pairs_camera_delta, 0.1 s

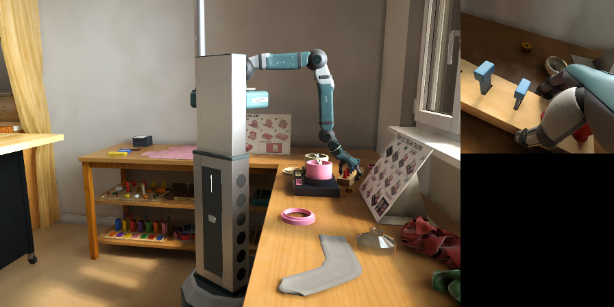R 585 110 1769, 12 86 49, 81 20 -55, 55, tips 15 10 124, 21 79 125, 5 81 125. Base. Camera 1224, -1 -98 -19

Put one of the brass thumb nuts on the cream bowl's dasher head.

position x=+0 y=+0 z=-1 rotation rx=+0.3 ry=+0.4 rz=+0.2 grip=-13 thumb thumb_x=+0 thumb_y=-1 thumb_z=+0 index index_x=+0 index_y=+1 index_z=+0 middle middle_x=+0 middle_y=+1 middle_z=+0
